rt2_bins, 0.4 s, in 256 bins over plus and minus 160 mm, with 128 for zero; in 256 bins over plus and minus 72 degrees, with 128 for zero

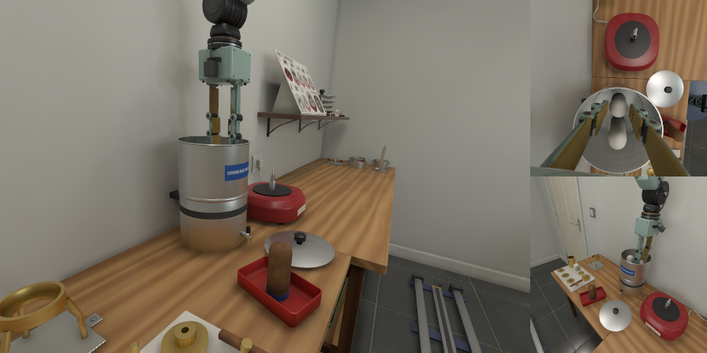R 850 -107 281, 0 0 -100, -99 10 0, 53. Camera 414 471 372, 44 -86 -25, -88 -47 6

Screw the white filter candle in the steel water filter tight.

0 128 128 127 128 128 161 237
